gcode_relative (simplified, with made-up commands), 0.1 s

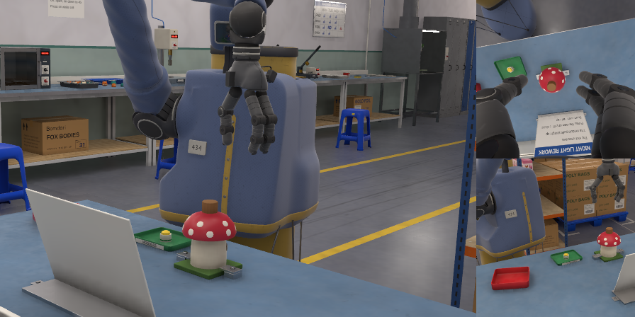R 569 280 1085, -1 1 -100, 50 87 0, 95, tips 0 -64 177, 15 53 178, -15 53 178. Camera 1955 882 1309, -90 -40 -17, -41 91 3

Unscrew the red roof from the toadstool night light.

G91 G1 X14.9 Y-11.4 Z-7.7 A0.1 B0.2 C-3.6 S75.7
M100 (thumb) 0.0 2.9 0.0
M100 (index) 0.0 -3.7 0.0
M100 (middle) 0.0 -3.7 0.0
